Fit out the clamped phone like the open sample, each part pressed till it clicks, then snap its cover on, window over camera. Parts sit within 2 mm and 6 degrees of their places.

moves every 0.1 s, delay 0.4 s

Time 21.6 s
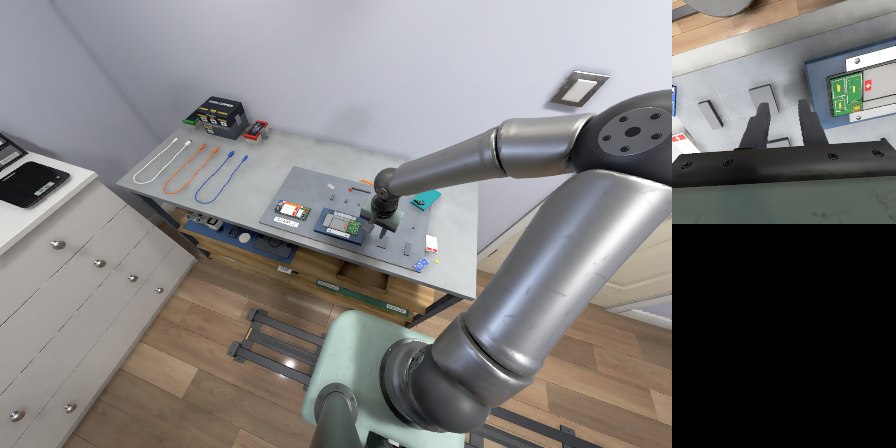C558 R534663342500600500414500551031e577539296

R538502477500513499500e505492475
R534507479500511499500e506496483
R528512484500509500500e508501493
R517514491500506500500
R507514495500503500500
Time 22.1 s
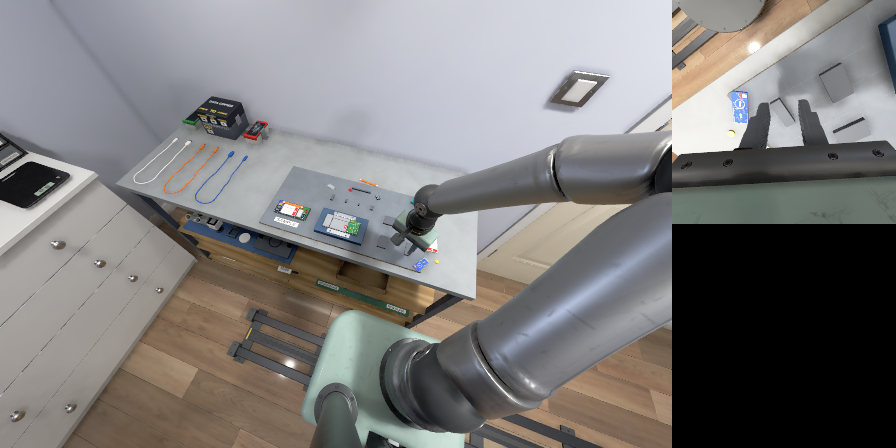C558 R558663328500600500434500575031e583531278

R501508499
R500502500
R500500500
hold
hold
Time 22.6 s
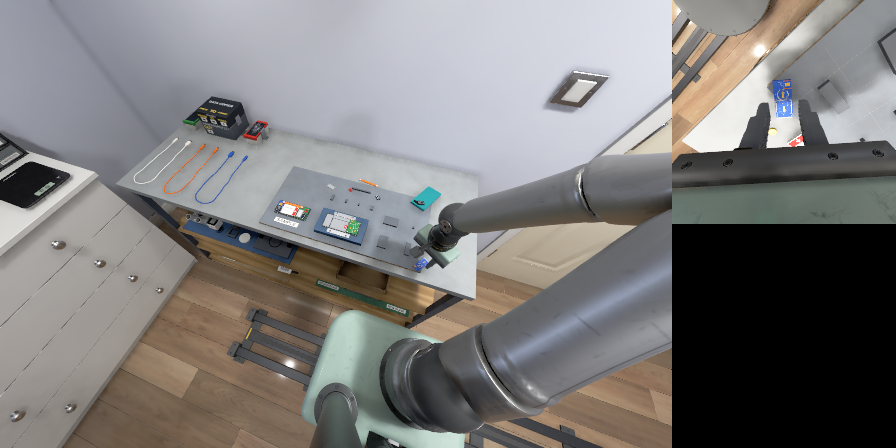C558 R568669322500600500444499583031e585533278

R501505501499501500500
R501510501
R500511500
R500510499
R500507500
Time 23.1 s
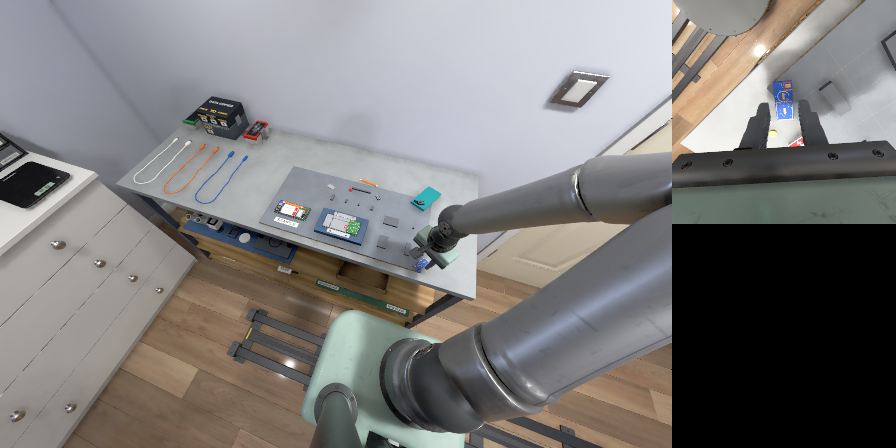C558 R568670322500600500444500583031e585533279

R500504501
R500502500
hold
hold
R500500500501500500469
